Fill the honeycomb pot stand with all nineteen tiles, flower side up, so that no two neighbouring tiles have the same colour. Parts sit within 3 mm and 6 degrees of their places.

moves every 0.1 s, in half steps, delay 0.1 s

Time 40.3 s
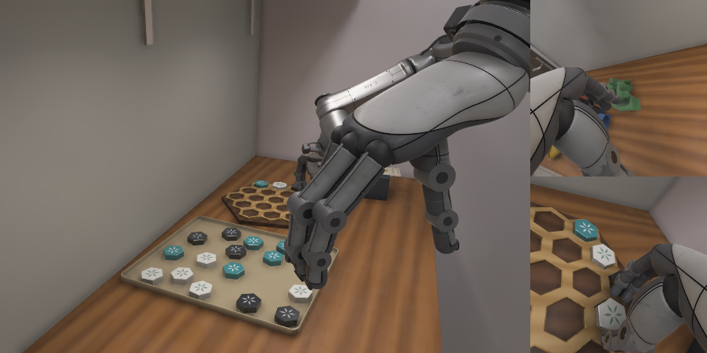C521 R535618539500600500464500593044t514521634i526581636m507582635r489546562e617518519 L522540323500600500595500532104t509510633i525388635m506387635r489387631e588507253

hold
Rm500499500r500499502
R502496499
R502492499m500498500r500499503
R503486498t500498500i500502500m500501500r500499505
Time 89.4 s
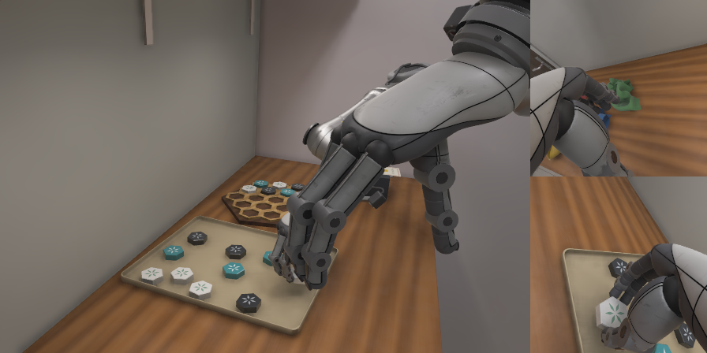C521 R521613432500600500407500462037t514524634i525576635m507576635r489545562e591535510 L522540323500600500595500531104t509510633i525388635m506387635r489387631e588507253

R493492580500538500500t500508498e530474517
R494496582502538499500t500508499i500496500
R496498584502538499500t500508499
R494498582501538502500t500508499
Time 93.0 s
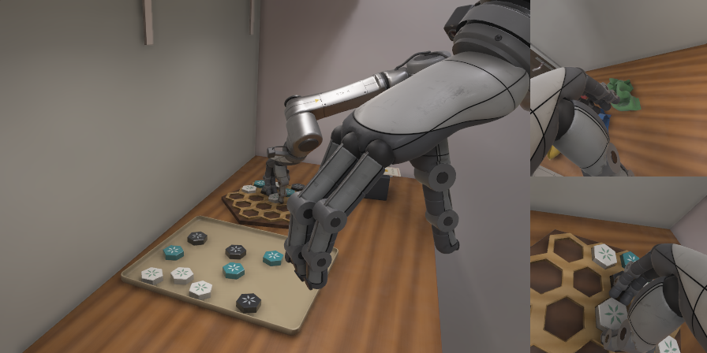C521 R512619530500600500462500592040t514521634i526578636m507577635r489546562e602530515 L522540323500600500595500532104t509510633i525388635m506387635r489387631e588507253

R503492500t500499500i500502500
Rm500504501
hold
hold
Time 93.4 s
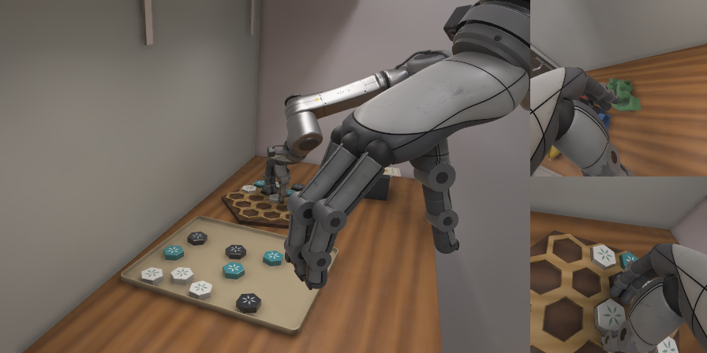C521 R512618530500600500462500592044t514520634i526580636m507580635r489546562e602530515 L522540323500600500595500532104t509510633i525388635m506387635r489387631e588507253

R502490499
R502484499i500501500m500503500
R501478494500502500500t500498500i500503500m500506500r500499503
R496478488r500499505
R482478473500502500500m500502500r500499506
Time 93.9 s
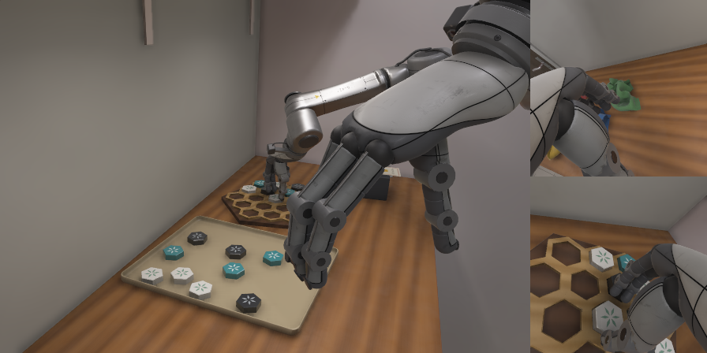C521 R512615529500600500462500593048t513519634i526582636m507585636r489545564e601528515 L522540323500600500595500532104t509510633i525388635m506387635r489387631e588507253

R469482456500504500500m500498500r500499505
R453488435500504500500r500499504
R445492424500504500500
R438494419500504500500e439560463
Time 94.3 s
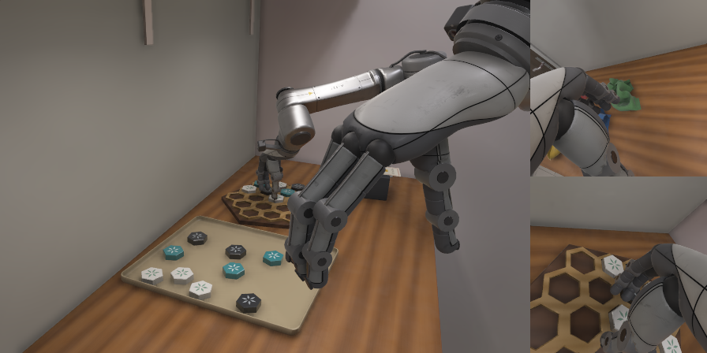C521 R504613519500600500465500594049t513518634i526583636m507584636r489544570e593534511 L522540323500600500595500532104t509510633i525388635m506387635r489387631e588507253

R440496417500504500500e435560457
R440498417500504500500e433554451
R441496419501504502500e433544448
R441496419501504502500e431540442
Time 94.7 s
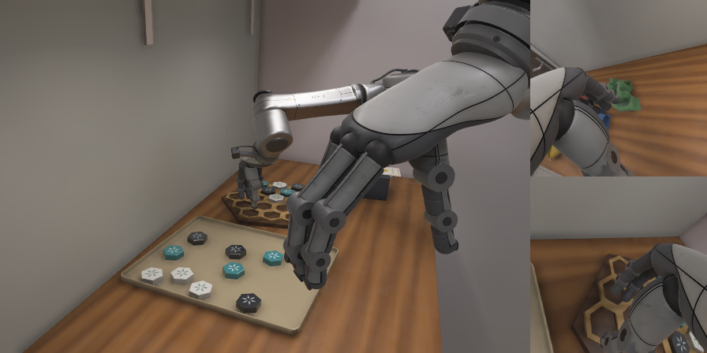C521 R491612503500600500468500595049t513518634i526583636m507584636r489544571e580544502 L522539323500600500595500532104t509510633i525388635m506387635r489387631e588507253

R441498419500504500500r500499501
R440498417500504500500
R440498417500504500500e427510430
R440496417501504502500e424494427
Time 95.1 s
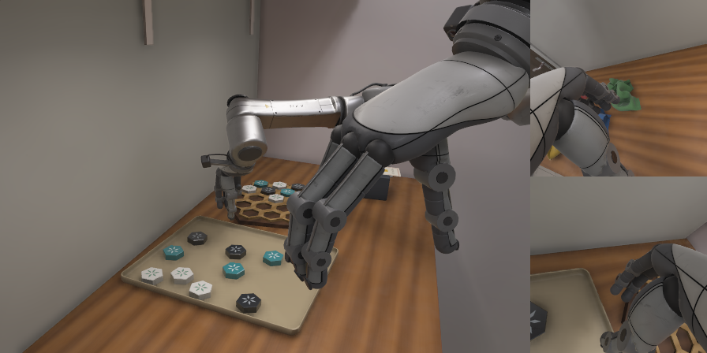C521 R478613486501600500471500596049t513518634i526583636m507584636r489543572e566549489 L522540323500600500595500532104t509510633i525388635m506387635r489387631e588507253

R441496419501504502500e426488423
R442498421500506503500e427486417
R442500421e431484412
R446502425500504500500e439488406
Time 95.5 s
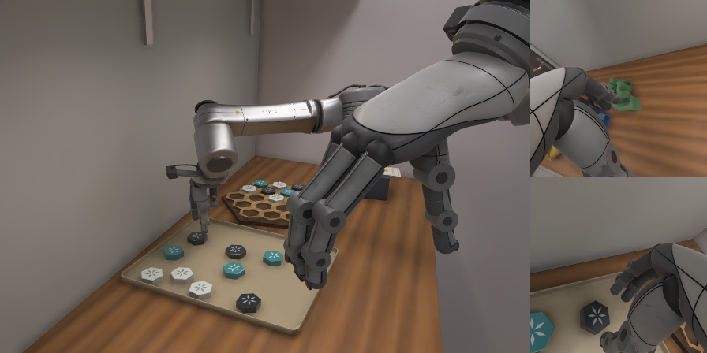C521 R464613469500600500474500597049t513518634i526583636m507584636r489543572e551546473 L522540323500600500595500532104t509510633i525388635m506387635r489387631e588507253

R455506434500504500500e444488407
R469508453501504502500e459488426
R481506472
R492502486
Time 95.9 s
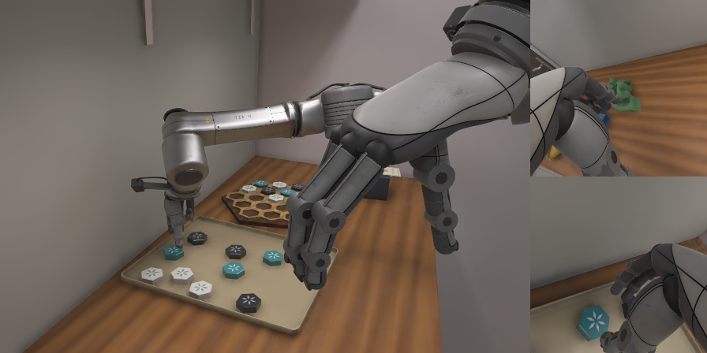C521 R455615458500600501477500597049t513518634i526583636m507584636r489543572e543543459 L522540323500600500595500532104t509510633i525388635m506387635r489387631e588507253

hold
hold
hold
R504512499500502500500
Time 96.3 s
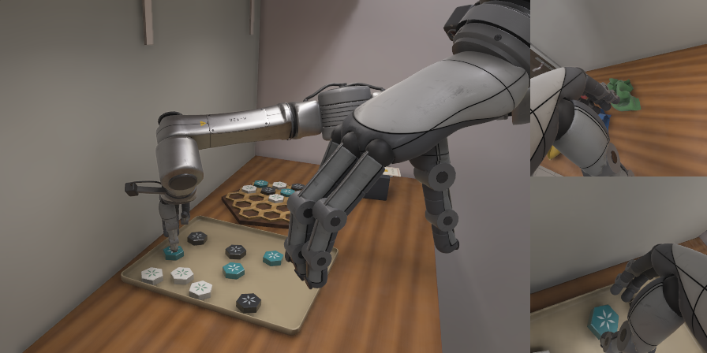C521 R454615456500600500477500597049t513518634i526583636m507584636r489543572e542543458 L522539323500600500595500531104t509510633i525388635m506387635r489387631e588507253

R504524499
R506528498
R506520498t500501500i499497500m500498500
R504512499t501505500i499494500m500495500
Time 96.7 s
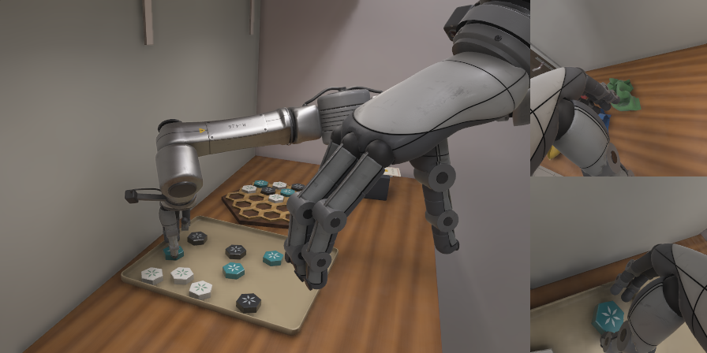C521 R454620456500600500478500597049t513518634i526583636m507583636r489543572e542546456 L522540323500600500595500532104t509510633i525388635m506387635r489387631e588507253

R503504500i500494500m500495500
R504500499i500494500m500495500
Rt500499500i500499500m500495500
Rm500495500
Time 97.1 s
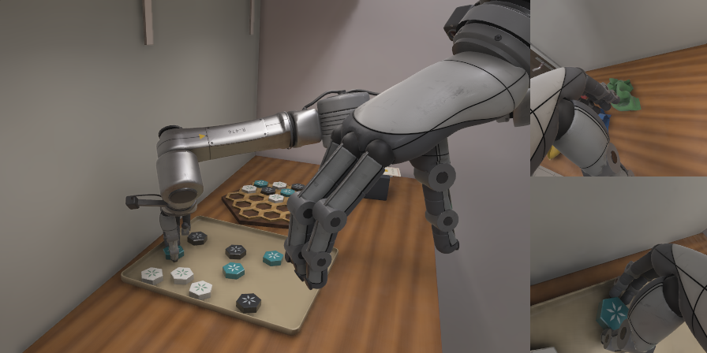C521 R454622456500600500478500597039t514522634i526577636m507577636r489543572e542546456 L522540323500600500595500532104t509510633i525388635m506387635r489387631e588507253

Ri500497499m500499500
Rt501506499i500495499m500499499r500500499
R504488499t501509499i500495499m500499499r500500497
R504476499t501507499r500500497
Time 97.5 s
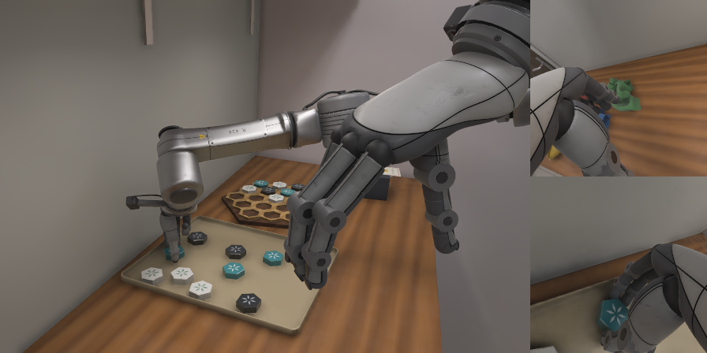C521 R455622456500600500478500597038t514521634i526575635m507575635r489543571e542546456 L522540323500600500595500532104t509510633i525388635m506387635r489387631e588507253

R505466504500498500500r500500497
R510462510498494501500t500505499m500498499r500500497
R521466527498492501500r500500497
R532472549500488500500t500506499r500501497
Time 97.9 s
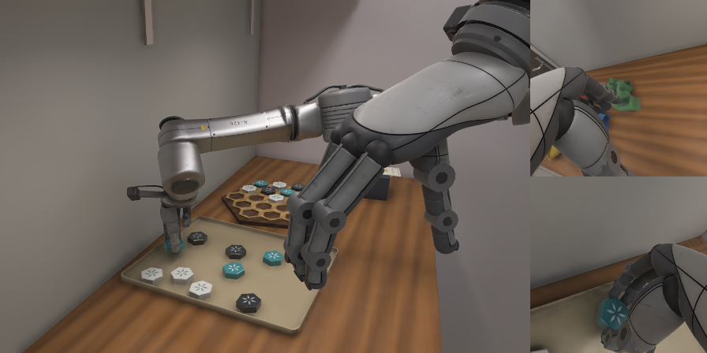C521 R455616458500600500475500597037t514522634i526575635m507575635r489543567e544543463 L522540323500600500595500531104t509510633i525388635m506387635r489387631e588507253

R543480570500486500500
R552488586500486500500t501507499r500501498
R556492593500488500500t501507499i499495499m500497499r500501498
R557494592499486498500t501507499
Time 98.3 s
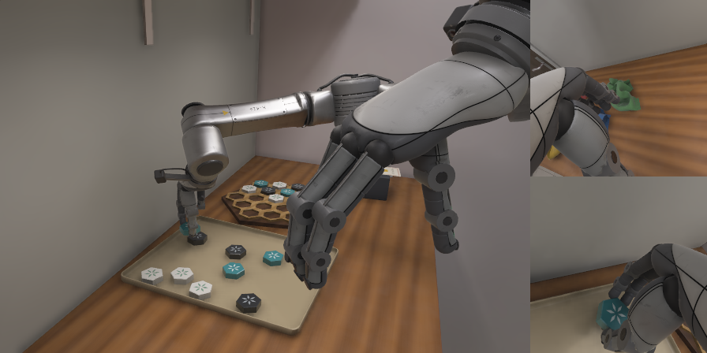C521 R464613473499600501466499594037t514522634i526575635m507576635r489544564e555539482 L522540323500600500595500531104t509510633i525388635m506387635r489387631e588507253

R557496592499486498500t501507499r500501499
R557498592500486500500t501507499r500501499e564478567
R556496593500486500500e563480560
R556496593500486500500e557474552
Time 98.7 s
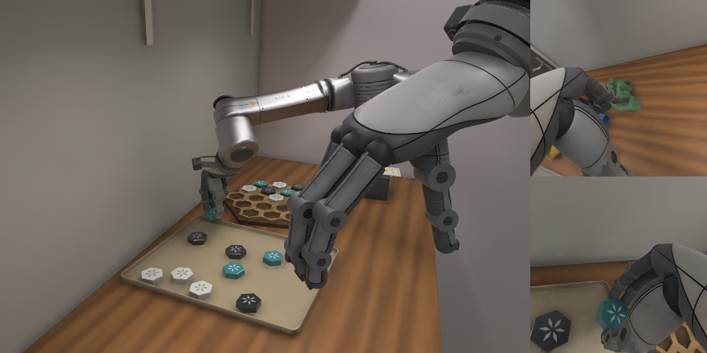C521 R476613492500600501456499590037t514522634i526575635m507575635r489546562e569534497 L522540323500600500595500531104t509510633i525388635m506387635r489387631e588507253

R556496593500488500500
R557498592500488500500
R557498592500486500500
R556500591500486500500
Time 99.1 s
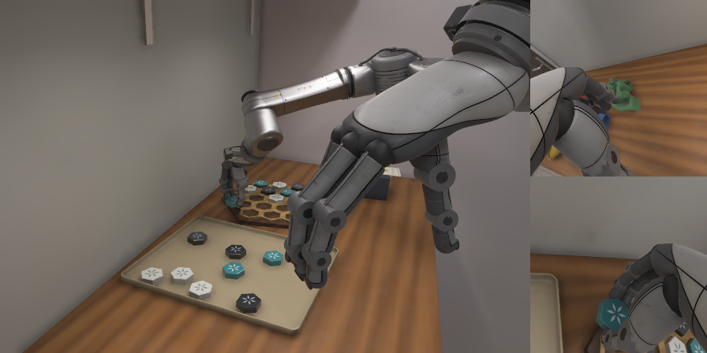C521 R487613512500600501448499585037t514522634i526575635m507575635r489546562e581525506 L522540323500600500595500531104t509510633i525388635m506387635r489387631e588507253

R550502583498486501500
R543504570500488500500
R533504550500488500500
R521504531500490500500
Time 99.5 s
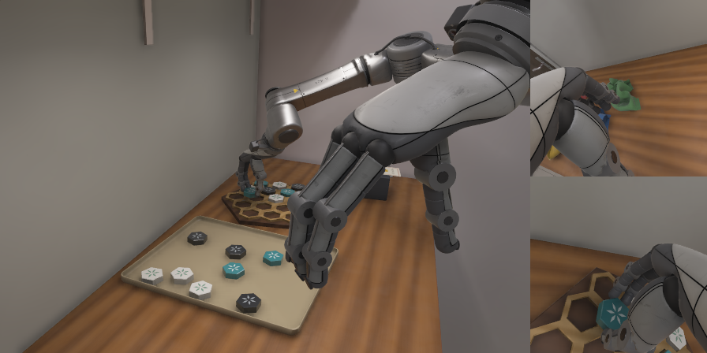C521 R496614528500600500440500580037t514522634i526575635m507575635r489546562e589519510 L523539323500600500595500531104t509510633i525388635m506387635r489387631e588507253

R511502514500494500500
hold
R503496498
hold
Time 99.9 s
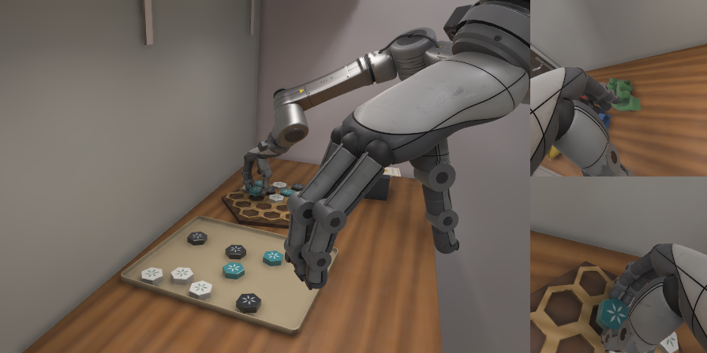C521 R498615531500600500437500577037t514522634i526575635m507575635r489546562e590519511 L522540323500600500595500532104t509510633i525388635m506387635r489387631e588507253

hold
hold
R502506499500502500500
R500514497500504500500t501506499i499497499m500499500
R500516497t500502500i500499500
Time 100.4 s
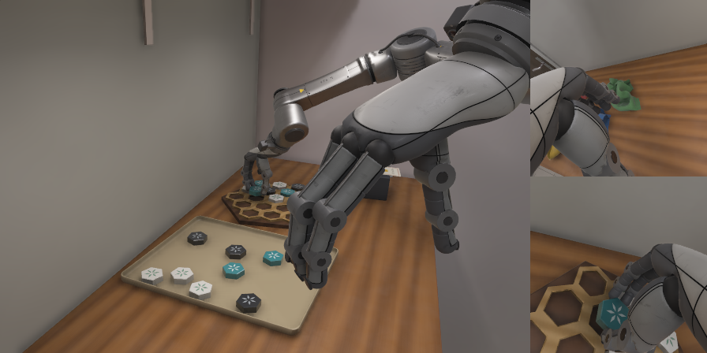C521 R498616531500600500437500578037t514522634i526575635m507575635r489546562e589520510 L523540323500600500595500532104t509510633i525388635m506387635r489387631e588507253

R502510499t500499500i500501500m500501500
R504506499
R504502499t500499500i500501500m500501500
Rt500499500i500501500m500501500
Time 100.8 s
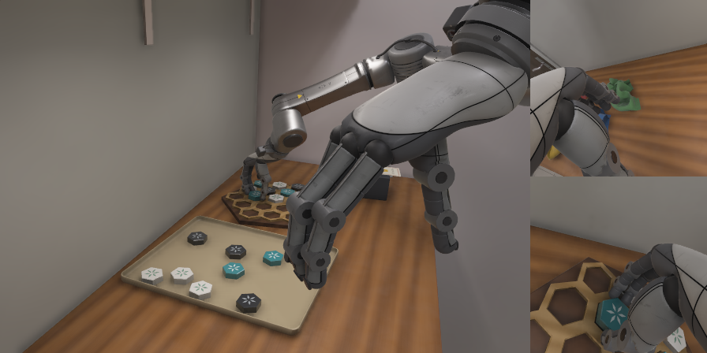C521 R498619531500600500438500579040t514520634i526577635m507576635r489546562e589522510 L522540323500600500595500531104t509510633i525388635m506387635r489387631e588507253

Rt500499500i500501500m500502500
R502494499t500499500i500501500m500502500
R502492499m500502500
Rt500501500m500502500
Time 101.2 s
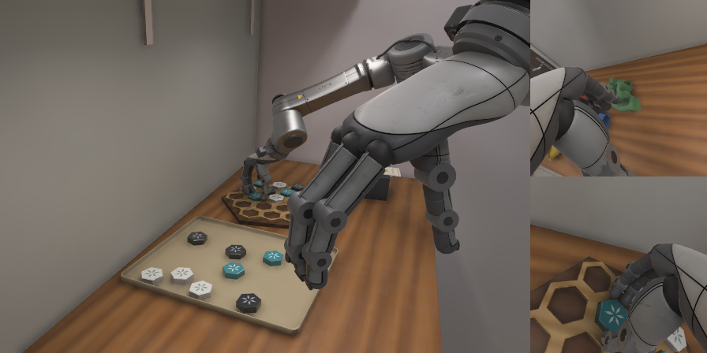C521 R498618531500600500438500579042t513519634i526578635m507578635r489546562e589522510 L522540323500600500595500532104t509510633i525388635m506387635r489387631e588507253

Ri500503500m500502500r500499504
hold
Rt500501500
Rm500502501
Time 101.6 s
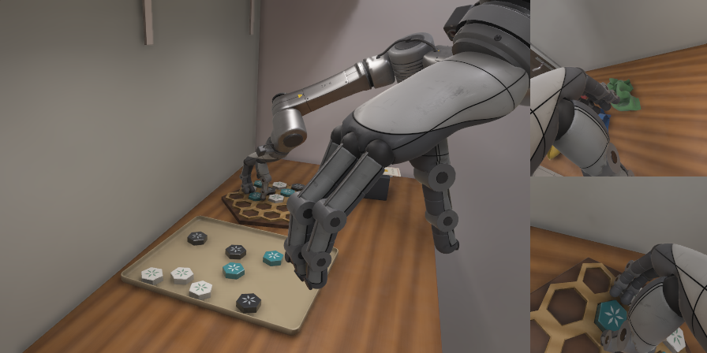C521 R498618531500600500438500579043t514520634i526581636m507579635r489545566e589522510 L522540323500600500595500532104t509510633i525388635m506387635r489387631e588507253

R503490498
R503484498t500499500i500502500m500504501
R501478494500498500500t500498500m500505500
R496476488500492500500m500503500r500499502
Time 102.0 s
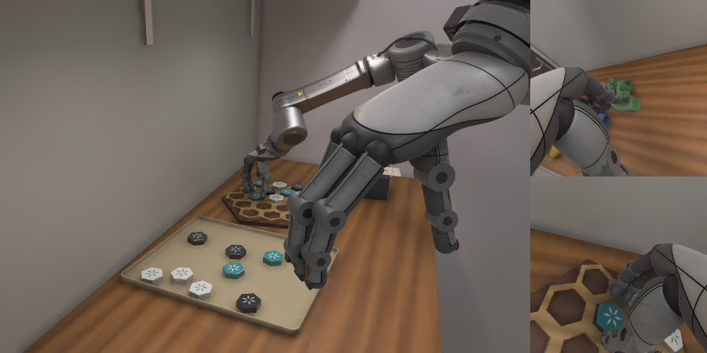C521 R498616531500600500438500578046t514520634i526582636m507583635r489545566e589520510 L522540323500600500595500532104t509510633i525388635m506387635r489387631e588507253

R485478471500484500500t500498500m500501500r500499504
R475482451500478500500r500499504
R464488427500474500500
R454492409498472501500
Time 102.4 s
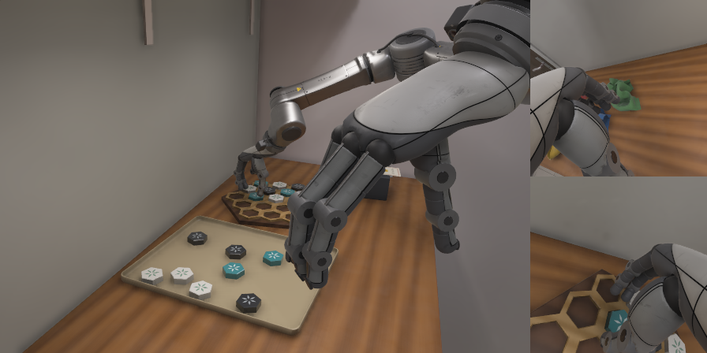C521 R492613522500600500427500569049t513518634i526583636m507584635r489544570e588520510 L523539323500600500595500532104t509510633i525388635m506387635r489387631e588507253

R448494401498472501500r500500501
R446496398500474500500
R446496395501474502500
R447498397501474502500
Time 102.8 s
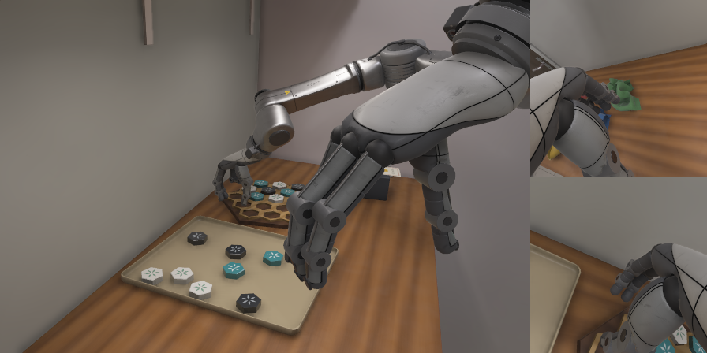C521 R481612501500600500415500553049t513518634i526583636m507584635r489544571e581526506 L522540323500600500595500532104t509510633i525388635m506387635r489387631e588507253

R448498399498472501500
R448502401498472501500
R454504412500474500500
R463508425501474502500
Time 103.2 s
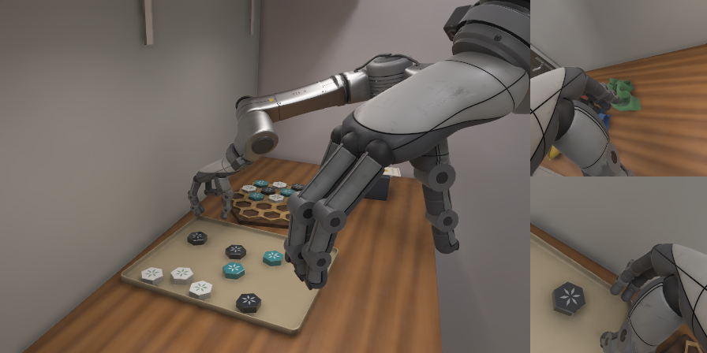C521 R469613481501600500407501536049t513518634i526583636m507584635r489544571e572534499 L522540323500600500595500532104t509510633i525388635m506387635r489387631e588507253

R475508447500478503500
R485508466498482501500
R495502484498490501500
R501498494
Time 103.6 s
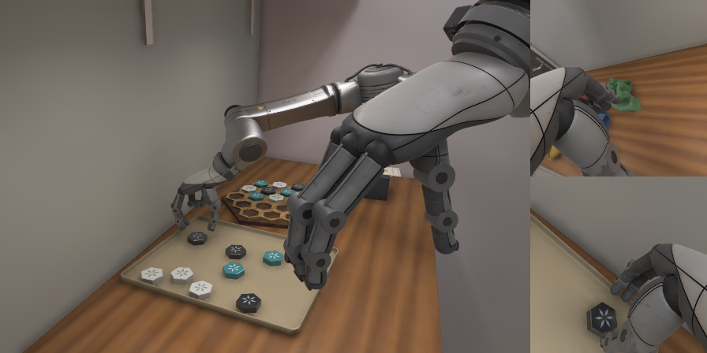C521 R465615473500600500403500523049t513518634i526583636m507584635r489544571e568537495 L522540323500600500595500532104t509510633i525388635m506387635r489387631e588507253

hold
hold
R503510500
R504524499
R504528499
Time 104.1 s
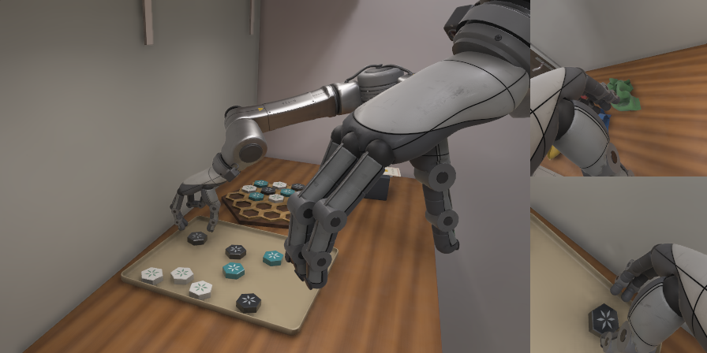C521 R465617473500600500403500523049t513518634i526583636m507584635r489544571e568539495 L523540323500600500595500532104t509510633i525388635m506387635r489387631e588507253

R504522499t500501500i499498500m500498500
R503512500t501505501i499495500m500495500
R504506499i500495500m500495500
Rt501504500i500495500m500495500
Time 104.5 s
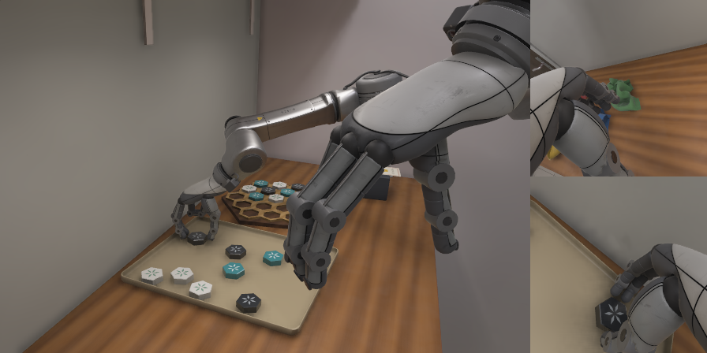C521 R465622473500600500403500523042t514521634i525579636m507580635r489544571e568541494 L522540323500600500595500532104t509510633i525388635m506387635r489387631e588507253

Rt501505500i500495500m500495500
R502498499t500501500i500499500m500495500
Rt500503499i500499499m500499499
R502496499t501508498i500497499m500498499r500500498
R503488498t501509498r500500497
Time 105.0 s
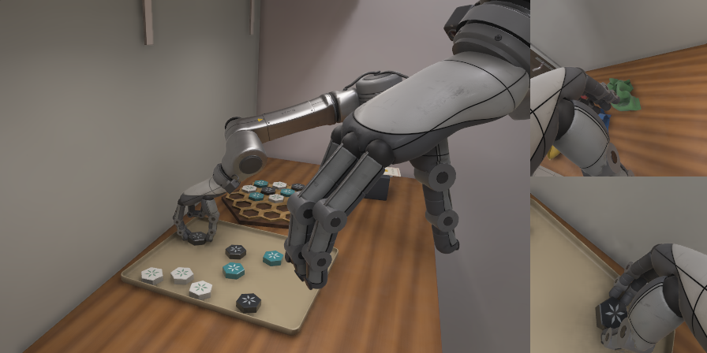C521 R465622473500600500403500523038t514523634i526576635m507577635r489544571e568541494 L522540323500600500595500532104t509510633i525388635m506387635r489387631e588507253

R504476499t501508499i499496500m500497499r500500497
R505466504500502500500t500507499r500500497
R507462512500508500500t500507499r500500497
R513466530500518500500t500507499i500496499r500500497
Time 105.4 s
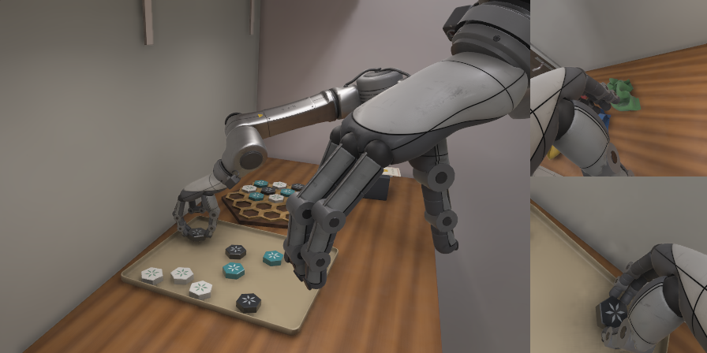C521 R465618474500600500403500524037t514524634i525577636m507577635r489544567e569537496 L522540323500600500595500532104t509510633i525388635m506387635r489387631e588507253

R517472550500528500500
R524480567500534500500t500507499r500501497
R527488575502534499500
R528492579502534499500
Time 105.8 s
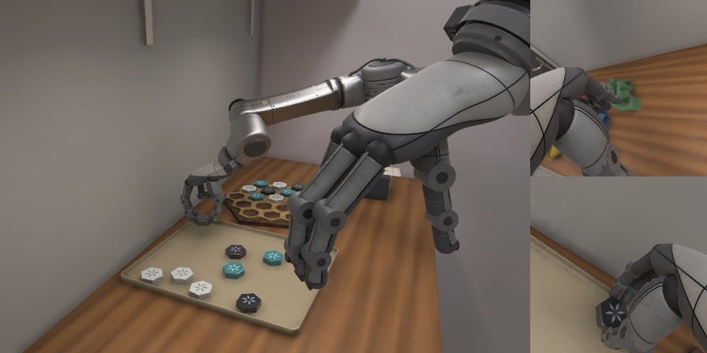C521 R469613485500600500410500543037t514524634i526576635m507577635r489544563e572533499 L522540323500600500595500532104t509510633i525388635m506387635r489387631e588507253

R528494579500534500500t500507499r500501499
R528496579500534500500
R528498577502534499500
R526496578502534499500
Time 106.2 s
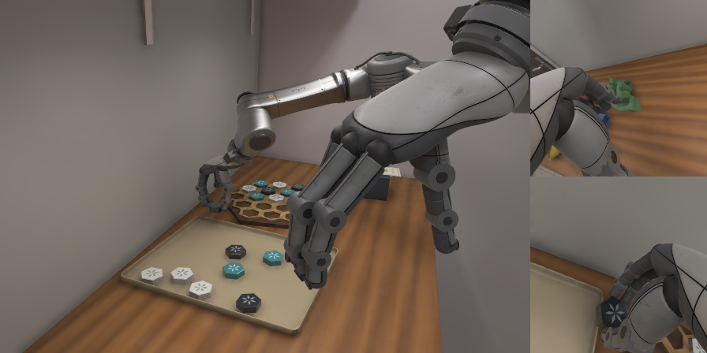C521 R474613502500600499423500564037t514524634i526576635m507577635r489545562e575530502 L522540323500600500595500532104t509510633i525388635m506387635r489387631e588507253

R528498579500534500500
R528498579501534502500
R529500578503534500500
R528502577502534499500
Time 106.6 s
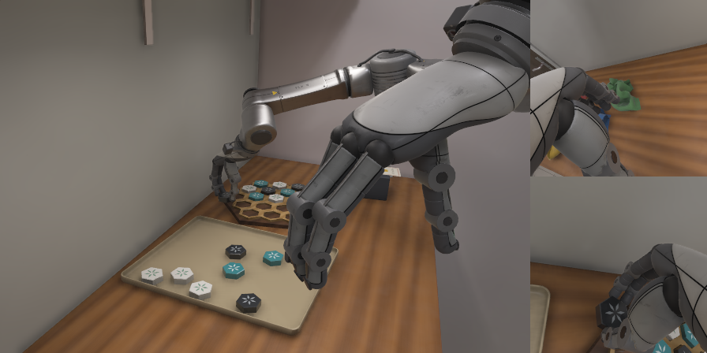C521 R480613519500600500441500581037t514524634i526576635m507577635r489545562e577529503 L522540323500600500595500532104t509510633i525388635m506387635r489387631e588507253

R526504571500532500500
R520506553500526500500
R514504535503518500500
R506502515503510500500
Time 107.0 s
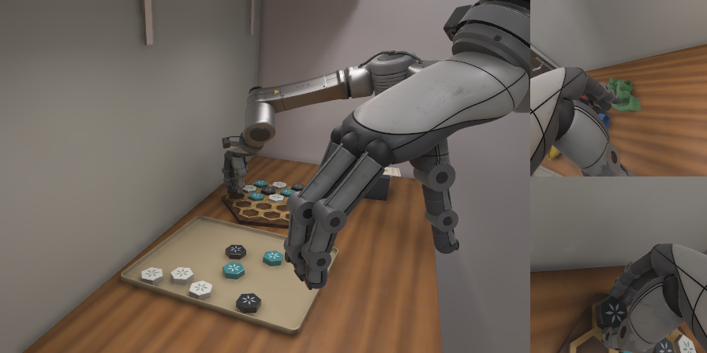C521 R484615532500600499459501591037t514524634i526576635m507577635r489545562e576531502 L522540323500600500595500532104t509510633i525388635m506387635r489387631e588507253

R505498504
hold
hold
R503506498500502500500
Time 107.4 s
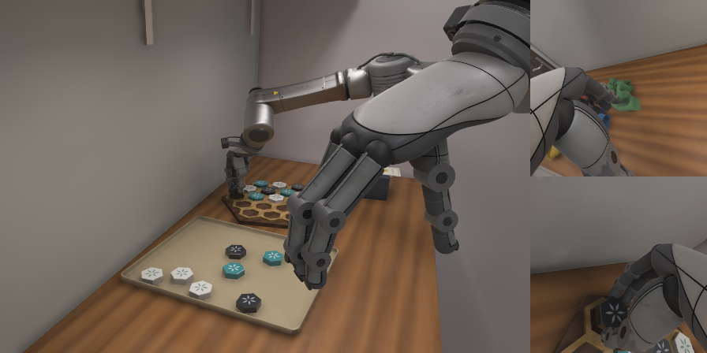C521 R484615533500600500462500592037t514524634i526576635m507577635r489545562e576531502 L522540323500600500595500532104t509510633i525388635m506387635r489387631e588507253

R502514499500504500500t500506499i500497499m500498499
R502514499t500502500i500499500m500499500
R502510499t500499500i500501500m500501500
R503506498
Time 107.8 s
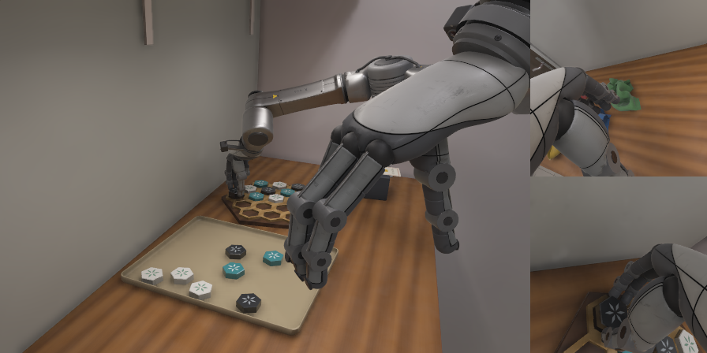C521 R484618533500600500463500593038t514523634i526577635m507577635r489545562e575533501 L522540323500600500595500532104t509510633i525388635m506387635r489387631e588507253

Rt500499500i500501500m500501500
Rt500499500i500501500m500501500
Rt500498500i500502500m500502500
R504494499i500503500m500502500r500499503
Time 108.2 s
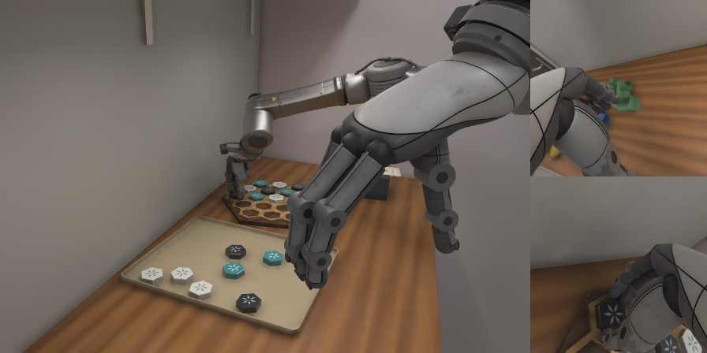C521 R484619533500600500463500593041t514522634i526578635m507579635r489545562e575534501 L523540323500600500595500532104t509510633i525388635m506387635r489387631e588507253

R504492499t500499500m500502500r500499506e499512498
Rr500499506e498510497
R503496498r500499505
Rr500499503
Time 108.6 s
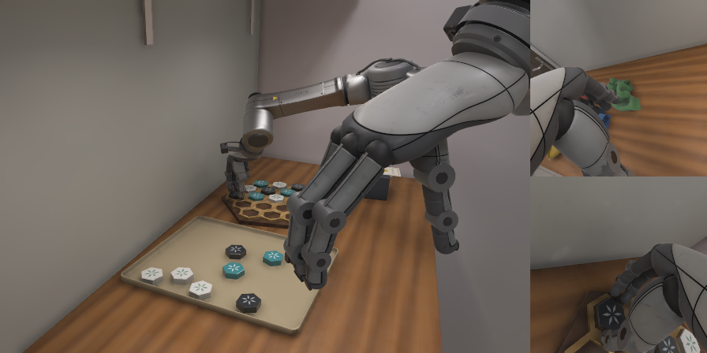C521 R485618533500600500463500593044t514520634i526581635m507581635r489544568e575534501 L522539323500600500595500532104t509510633i525388635m506387635r489387631e588507253

Rr500500502
R502494499
R503490500r500500501
R503484498t500499500i500502500m500502500
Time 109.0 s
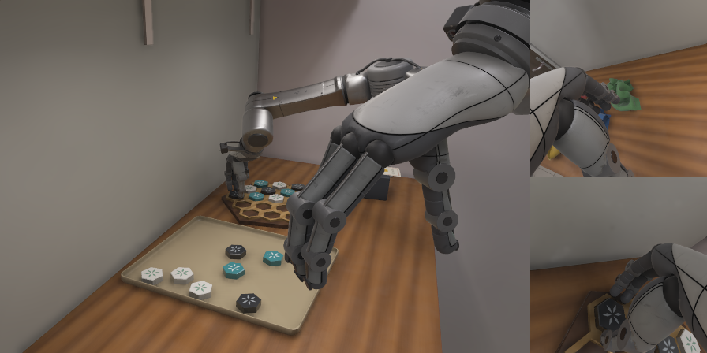C521 R484618533500600500463500593044t514520634i526581635m507581635r489544571e575534501 L522540323500600500595500532104t509510633i525388635m506387635r489387631e588507253

R502480493t500498500
R499476486i500502500
R493478468
R485482446
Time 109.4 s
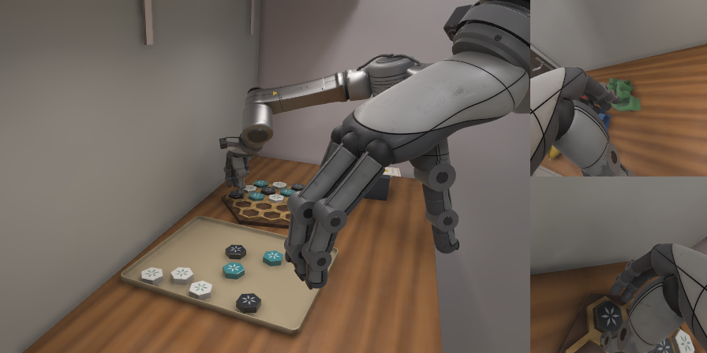C521 R483614530500600500464500593048t513519634i526583635m507583635r489543571e575531502 L523539323500600500595500532104t509510633i525388635m506387635r489387631e588507253

R475488424
R470490407
R468494401
R467496400
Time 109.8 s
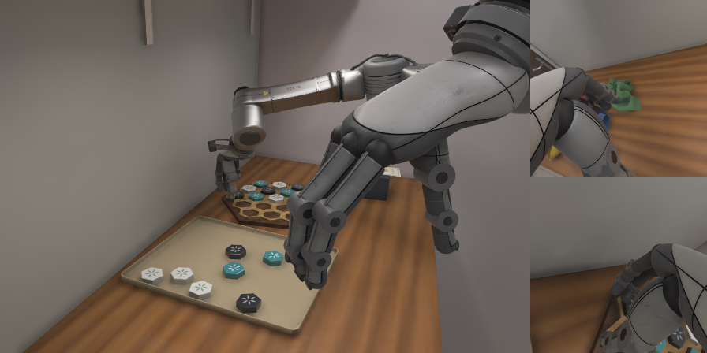C521 R477612513500600500464500593048t513519634i526583635m507583635r489543571e570532498 L522540323500600500595500532104t509510633i525388635m506387635r489387631e588507253

R468498399
R470496400
R468496401
R468496401
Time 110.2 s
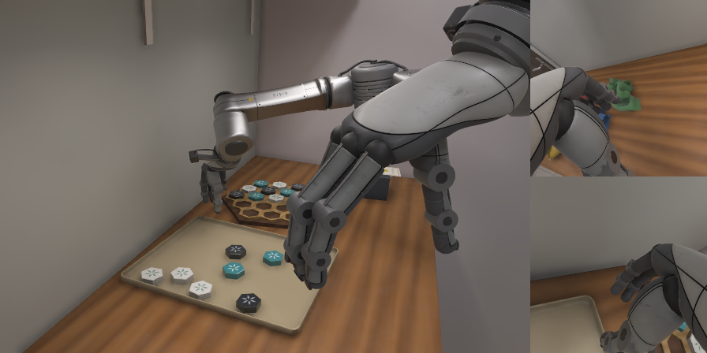C521 R470612493500600500464500593048t513519634i526583635m507583635r489543571e561536489 L522540323500600500595500532104t509510633i525388635m506387635r489387631e588507253

R467498400
R468496399
R470498400e452524431
R469496403500498500500e456522428
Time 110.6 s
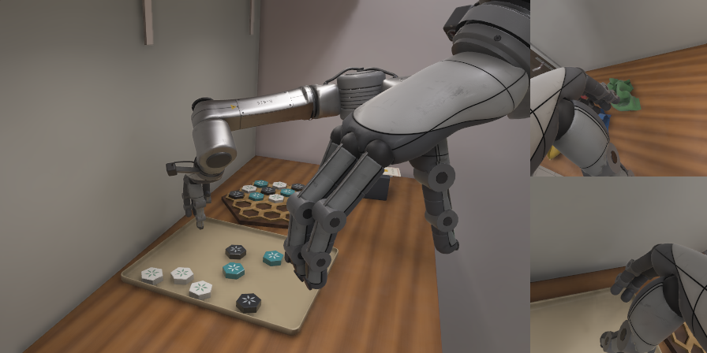C521 R462612472500600500464500593048t513518634i526583635m507583635r489543571e552539478 L522540323500600500595500532104t509510633i525388635m506387635r489387631e588507253

R470498400500488500500e462518433
R470496400500476500500
R470500400501468502500
R469500403500462503500
